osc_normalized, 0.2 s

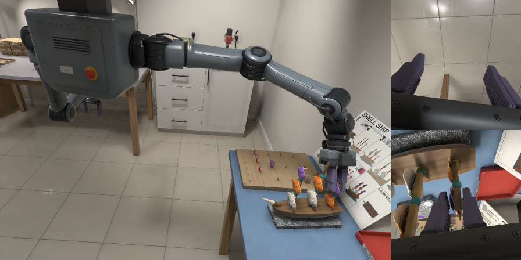R -86 -909 903, -45 -15 -88, 32 -95 0, 23. L 415 370 710, 0 0 -100, 0 100 0, 94. Base. Camera -758 -571 1430, 84 18 -51, 25 -97 6

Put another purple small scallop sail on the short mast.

[0.000, 0.001, -0.003, 0.000, 0.000, 0.000, 0.34, 0.000, 0.000, 0.000, 0.000, 0.000, 0.000, -1.00, 0.000, 0.000, 0.000]
